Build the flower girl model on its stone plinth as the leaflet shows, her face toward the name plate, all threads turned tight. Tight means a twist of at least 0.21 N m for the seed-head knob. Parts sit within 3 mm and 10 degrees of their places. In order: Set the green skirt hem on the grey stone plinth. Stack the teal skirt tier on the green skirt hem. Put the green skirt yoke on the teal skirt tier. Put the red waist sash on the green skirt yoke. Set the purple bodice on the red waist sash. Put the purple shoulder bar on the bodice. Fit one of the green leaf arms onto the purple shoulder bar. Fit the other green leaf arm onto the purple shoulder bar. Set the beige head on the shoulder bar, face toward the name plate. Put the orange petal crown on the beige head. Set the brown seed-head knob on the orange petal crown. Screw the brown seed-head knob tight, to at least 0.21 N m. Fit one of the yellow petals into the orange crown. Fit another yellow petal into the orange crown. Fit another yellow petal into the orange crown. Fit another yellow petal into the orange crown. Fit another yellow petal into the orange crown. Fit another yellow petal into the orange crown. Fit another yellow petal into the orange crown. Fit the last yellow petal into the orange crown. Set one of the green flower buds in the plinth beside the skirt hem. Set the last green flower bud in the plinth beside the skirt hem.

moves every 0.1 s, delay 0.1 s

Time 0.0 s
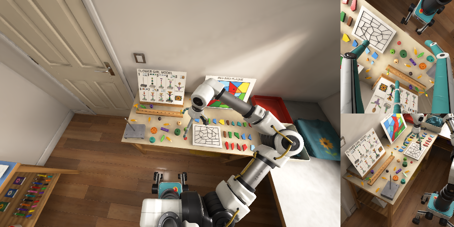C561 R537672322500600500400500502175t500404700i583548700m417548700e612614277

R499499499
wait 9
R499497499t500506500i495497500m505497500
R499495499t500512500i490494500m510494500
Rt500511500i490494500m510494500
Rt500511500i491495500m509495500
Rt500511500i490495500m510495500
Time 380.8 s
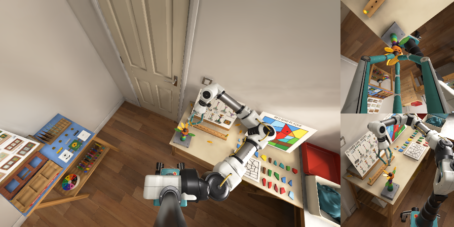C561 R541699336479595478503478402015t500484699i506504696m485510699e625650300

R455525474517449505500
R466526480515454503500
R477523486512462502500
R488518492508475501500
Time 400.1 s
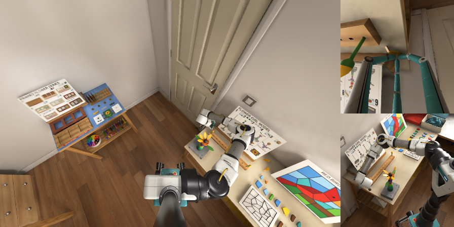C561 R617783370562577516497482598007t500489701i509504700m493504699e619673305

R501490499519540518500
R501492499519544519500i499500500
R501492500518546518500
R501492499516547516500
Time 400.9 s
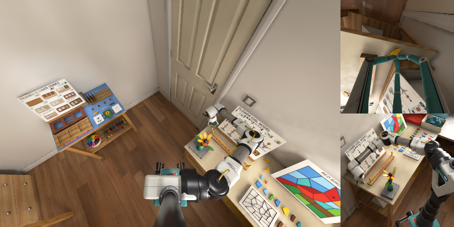C561 R616779369535594499587468537004t500491700i507504699m493504699e626674297

R501493498505551510500
R501495498503551509500
R500495499501552508500
R500497498499551506500
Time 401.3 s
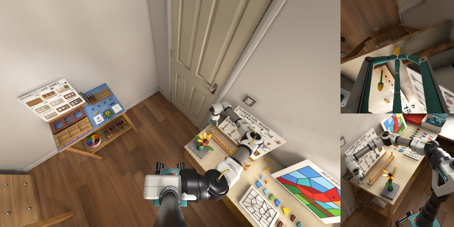C561 R616777368518598489595480475004t500491700i507504699m493504699e627676295

R500498499497545504500
R501499499496538503500
R500500499497527502500
R500499499498518501500
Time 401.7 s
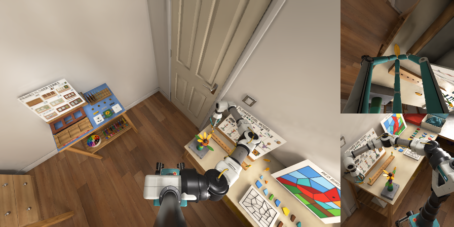C561 R615777368503598480567484428004t500491700i507504699m493504699e624679297

hold
hold
hold
Rt500497500i502501500m497501500
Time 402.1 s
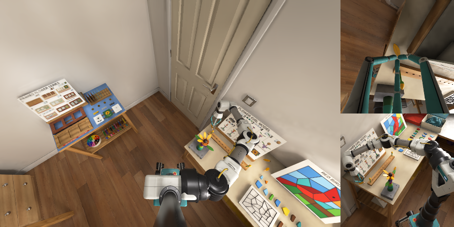C561 R615777367498598478555483418004t500491700i507504699m493504699e624679298

Rt500492500i507504500m492504500
Rt500487500i512507500m488507500
Rt500489500i510506500m490506500
hold
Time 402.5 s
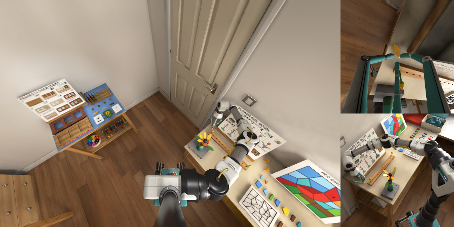C561 R615777367498598478555483419026t500480700i517510699m483510699e624679298

Ri502501500
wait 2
R499512498500502500500
R500524497500503500500
R500527497
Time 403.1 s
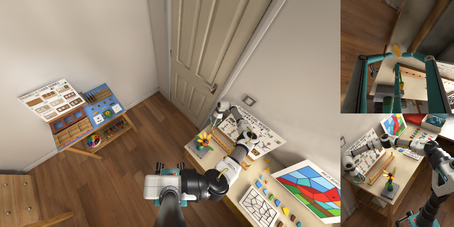C561 R615778368498598478555483418034t500477700i520512699m480512699e623680298

R500520498
R499510498
hold
hold
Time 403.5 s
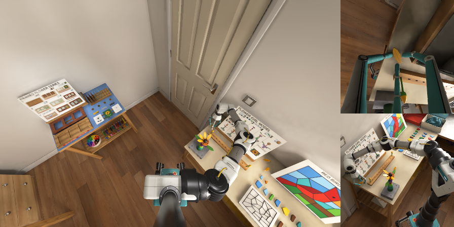C561 R615787367497598478553483417034t500477700i520512699m480512699e621684299

hold
Rt500505500i496498500m504498500
hold
Rt500505500i496498500m504498500
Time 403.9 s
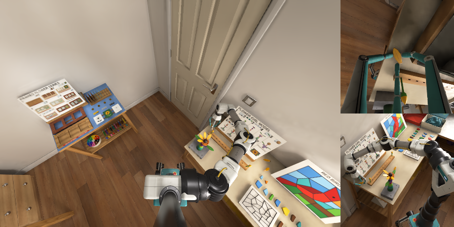C561 R615787367498598478553483417028t500480699i518510699m482510699e621684299

R499499499t500501500m501499500
Rt500505499i493495498m506497498
Rt500506498i491494497m508496497
Rt500508498i490493497m508496498
Ri490493496m506498499
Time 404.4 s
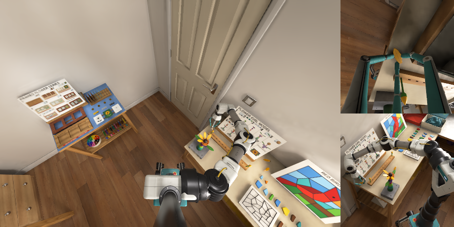C561 R615787367498598478553483417022t500483699i516510700m486507698e621684299

Ri491493496m504500499
Rt500505498i491492496m504501499
hold
Ri492491497m504502500
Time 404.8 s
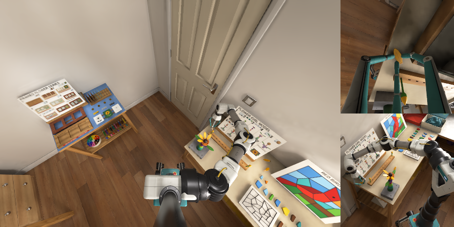C561 R615787367498598478553483417020t500485699i516511699m488506698e621684299

hold
hold
R498494499501499500500e501496501
R493490499501498500500
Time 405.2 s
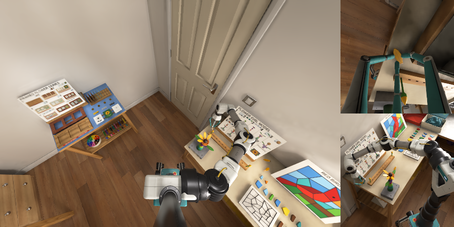C561 R615787367498598478553483417020t500484699i517510700m488506698e621684299

R477487497501493500500
R458487494501489500500i491490496m503502499
R445489488501486500500
R443492480501485500500
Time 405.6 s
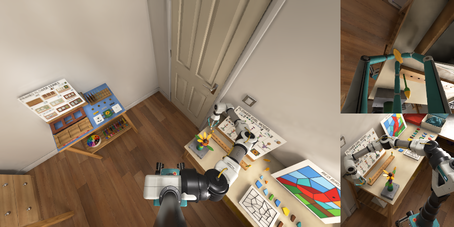C561 R608784366499598479559484421020t500484698i517510700m488507699e622681298

R448495469500485501500
R457497459500486501500
R470499449500486501500
R484501443500486501500
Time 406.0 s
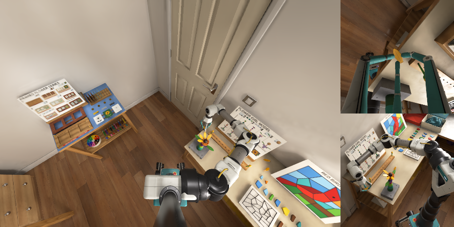C561 R590782357503598481573485433020t500484698i518509700m489508698e625680296

R498502440500486501500i489492496m502501500
R508504442499486500500
R512506451499487500500
R511507464499489500500
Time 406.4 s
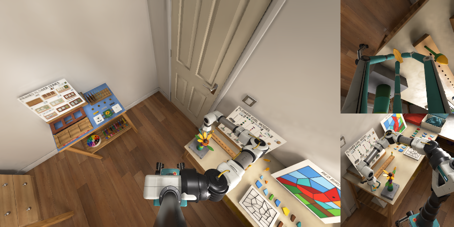C561 R588783337506598482583485447020t500485698i518510700m488508698e633678284

R508508479499493500500
R504507490
R501504497
hold
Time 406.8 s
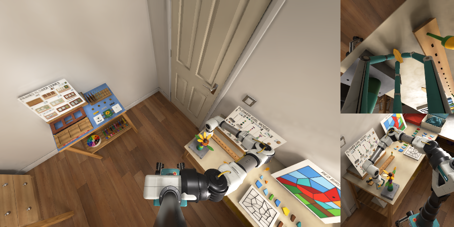C561 R591786328508598482588485456020t500485698i517510700m488508699e636677278

hold
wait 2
R499499499
R500500499
hold
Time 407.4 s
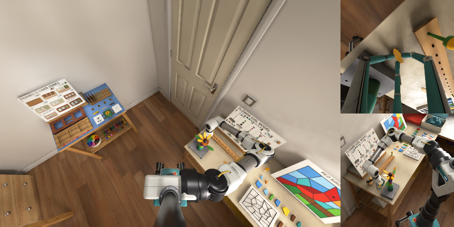C561 R591787328508598482588485456020t500485698i518510700m488508698e636678278

hold
hold
Rt500503499i492494497m502501500
Rt500501500i497498499m501500500
Rt500499500i501500500m499500500
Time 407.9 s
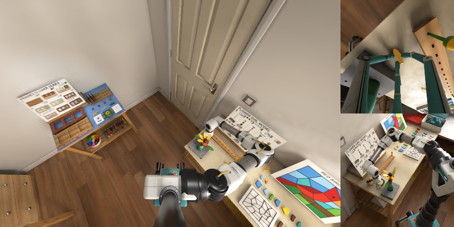C561 R592787328508598482588485456020t500484698i518510700m488507699e636678278

Rt500499500i501500500m499501500
Rt500498500i501501500m498502500
Rt500498500i502501500m498502500
Rt500495500i504502500m494504500
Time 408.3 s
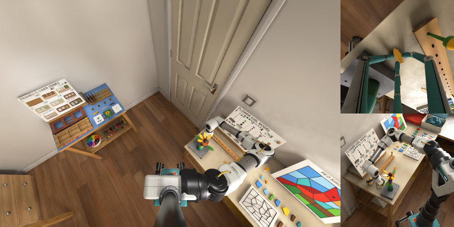C561 R592787328508598482588485456024t500483699i519511700m487508699e636678278

Rt500495500i503501499m493503500
Rt500496501i501500500m495502501
Rt500497501i499500500m497501501
Rt500497501
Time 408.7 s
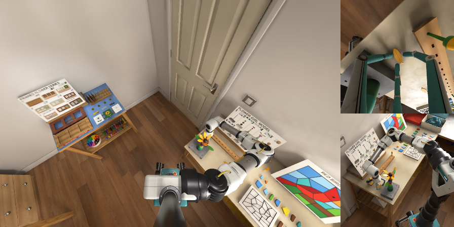C561 R592787328508598482588485456035t500478699i522513700m479512699e637678278

R499499499500499500500t500497501
R499497499500500500500t500497501
R498491500500503499500t500496501
R498485500499509497500t500497500
R499484502497523492500t500500499e496496510
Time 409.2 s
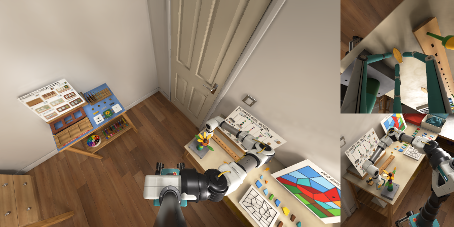C561 R592786328508598482588485455038t500474700i522513700m479512700e637677278

R500486505496538487500t500502500
R500488507495548482500
R500489509496551479500t500501500
R501489509496551477500
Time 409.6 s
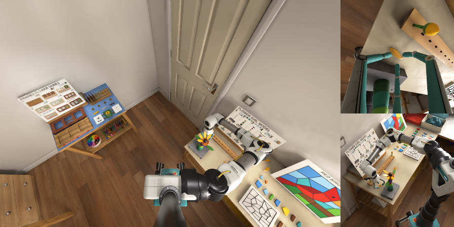C561 R592781329512596474562472426037t500475700i522513700m479512700e634677283

R502489510497550475500
R502491510498549473500
R501492510499547472500
R501495508500542473500
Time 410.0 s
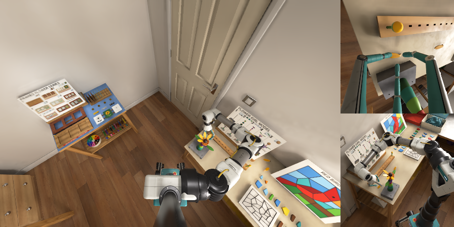C561 R594778332519590460497460409037t500475700i522513700m479512700e627680293

R501498506501534476500e483504520
R500500503501524482500
R499500501501515488500
R499500499500508494500
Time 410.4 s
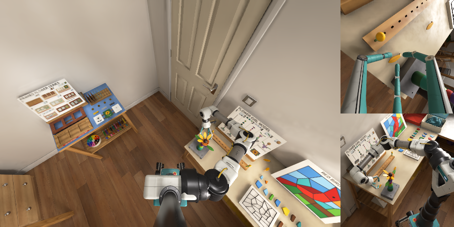C561 R595776334524583450447468421037t500475700i522513700m479512700e621682300

hold
hold
hold
hold
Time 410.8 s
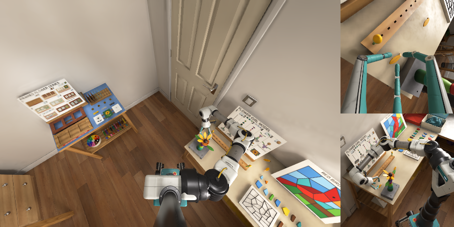C561 R595776333525582448440471425037t500475700i522513700m479512700e620682301

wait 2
R498502496
R496507492
R495513487501499500500
R495517486
R496517489501498500500
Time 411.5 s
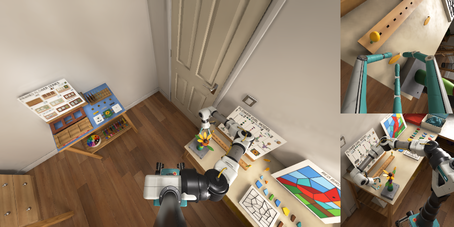C561 R594779331525582449440471425037t500475700i522513700m479512700e621683300

R497515493
R497511497
R498507499
R499503499
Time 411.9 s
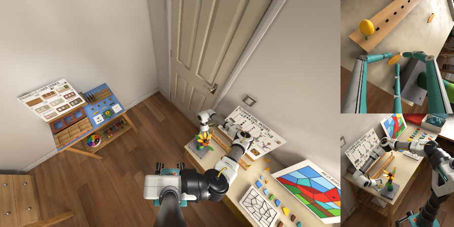C561 R593785329526582450442472424037t500475700i522513700m479512700e620686299

hold
hold
Rt500505500i495497500m504497500
hold
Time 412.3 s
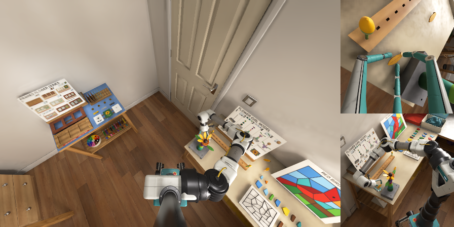C561 R593786329526583450442472424036t500476699i521513700m479512700e620686299

Rt500505500i495497500m504497500
Rt500505500i496497500m505498500
Rt500504499i495497498m506497498
Rt500506498i492495497m509494497
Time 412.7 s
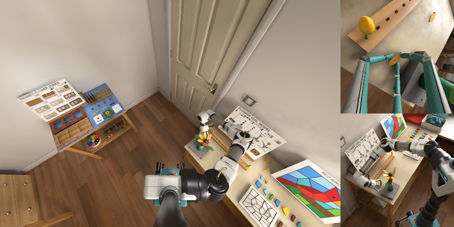C561 R593786329526583450442472424023t500482700i515508700m484510700e620686299

hold
Rt500507498i495497498m507492497
Ri497499499
Rm505491497
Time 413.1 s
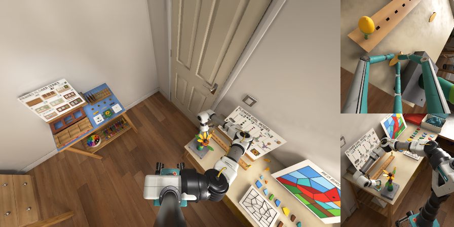C561 R593786329526583450442472424015t500483699i507504696m487510699e620686299

hold
hold
R499492499
R499486499
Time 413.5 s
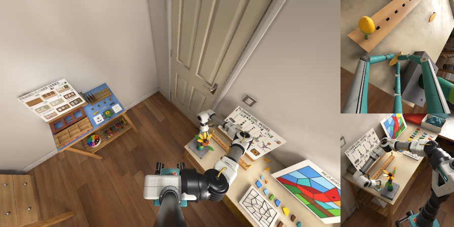C561 R593786329526583450442472424014t500483699i506504696m486510699e620686299

R499481499
R499482499
R499487500
R499493499
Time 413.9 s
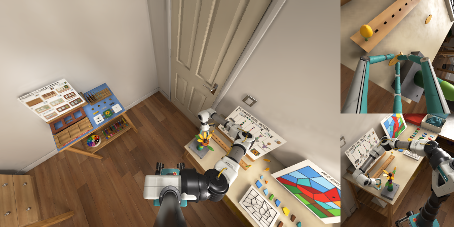C561 R593780329526583450442472424014t500483699i506504696m486510699e622684299

R499497499m505490497
hold
hold
R499497506500497502500
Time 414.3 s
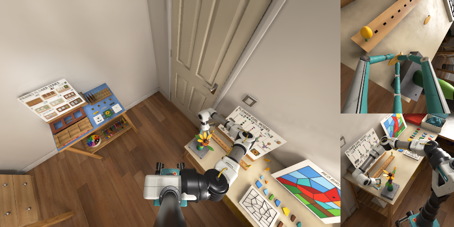C561 R593779329526583450442472424015t500483699i506504696m485509699e622684298

R501493512500494505500
R506484514500489509500
R513474509500484513500
R522461491501478517500
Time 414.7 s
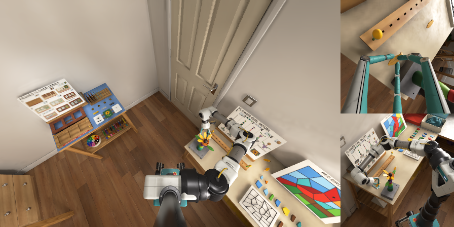C561 R594776332524584452451468419015t500483699i506504696m485509699e622682299

R528450471501474520500
R527443455502472521500
R521441447502471521500
R512439445502471520500
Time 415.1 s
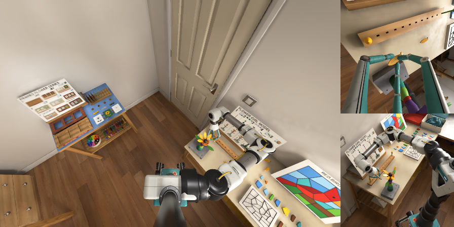C561 R603760323517590461488462408015t500483699i506504696m485509699e635672283

R503438445503471519500
R491436448503470518500
R480436453504469517500
R467437462505469517500
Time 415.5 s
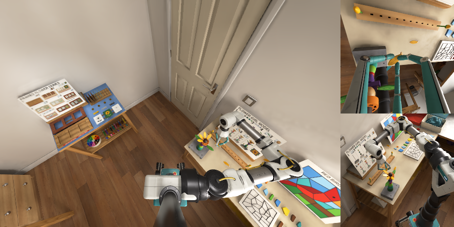C561 R603738306508595470531469410015t500483699i506504696m485509699e645661257

R456440471505469516500
R445445483506468516500
R438452493507467515500
R434462503508466514500
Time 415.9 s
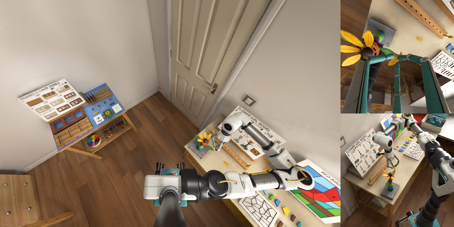C561 R587718297499598480568486428015t500483699i506504696m485509699e647656247

R435473509508467513500
R449487510507473511500e495498530
R467499507506480508500
R484507503504488506500
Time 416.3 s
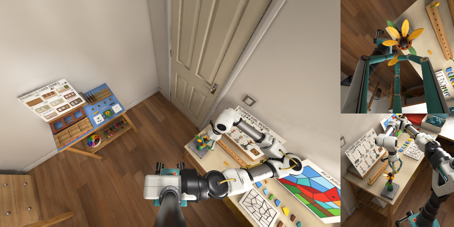C561 R566710300492599488591503458015t500483699i506504696m485509699e645657262

R493510500
R498507500501498502500
hold
hold
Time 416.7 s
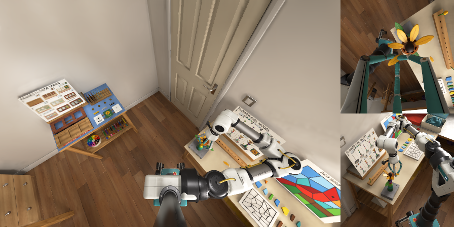C561 R564714302488599490594508466015t500483699i506504696m485509699e645657262

hold
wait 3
R500500500
R502501502500499499500
R503502503
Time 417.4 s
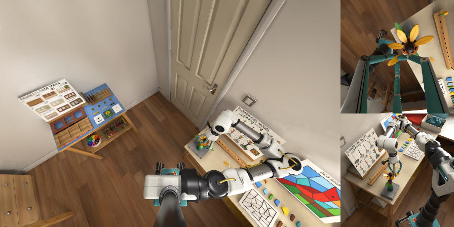C561 R564714302488599490594508466015t500483699i506504696m485509699e645657262

R503502503
R502502503
R501502501
R500502500500500500500
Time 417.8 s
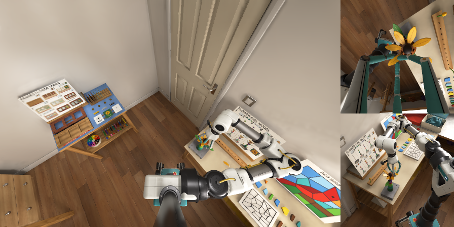C561 R565715303489599490594507467015t500483699i506504696m485509699e645658262

hold
R498501499
R498502499
R498503499
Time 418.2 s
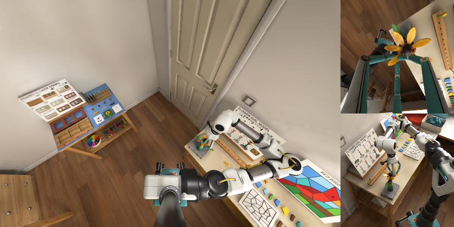C561 R565716303489599490594507467015t500483699i506504696m485509699e645658261

R499503499
hold
R499501499
Ri502501501
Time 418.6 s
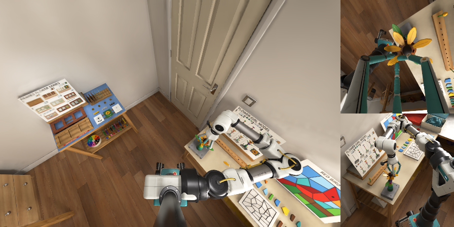C561 R566717303489599490594507467014t500483699i505503695m484508699e645658261

hold
hold
R499498499
R499495499
R497493497
